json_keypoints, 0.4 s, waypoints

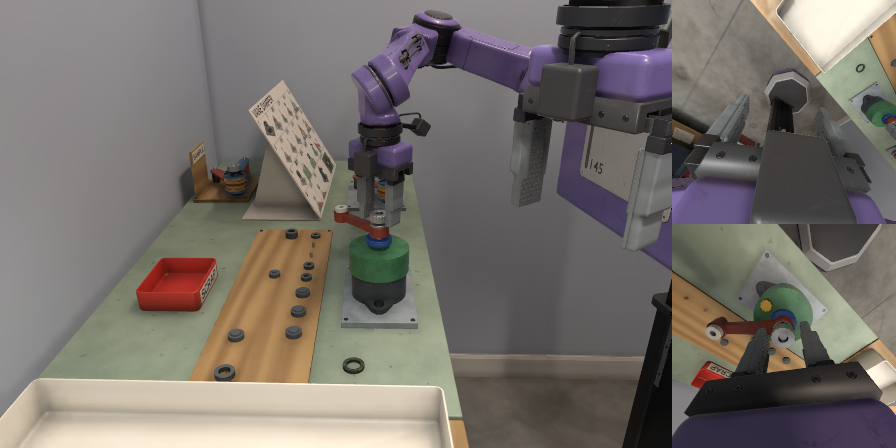R 442 -152 154, 0 0 -100, -63 78 0, 45. L 374 282 333, 0 0 -100, 38 -92 0, 94. Base. Camera 616 648 500, -11 -91 -41, -99 14 -3
{"right": {"points": [441.7, -152.5, 274.4, 462.1, -177.4, 154.3, 421.3, -127.3, 154.4]}, "left": {"points": [374.1, 281.7, 452.6, 395.8, 229.5, 332.4, 352.2, 334.8, 332.8]}, "base": [0.0, 0.0, 0.000]}

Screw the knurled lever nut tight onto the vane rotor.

{"right": {"points": [442.0, -152.5, 274.1, 472.7, -142.6, 154.1, 411.2, -162.3, 154.1]}, "left": {"points": [374.2, 281.5, 452.5, 395.9, 229.3, 332.3, 352.3, 334.6, 332.8]}}
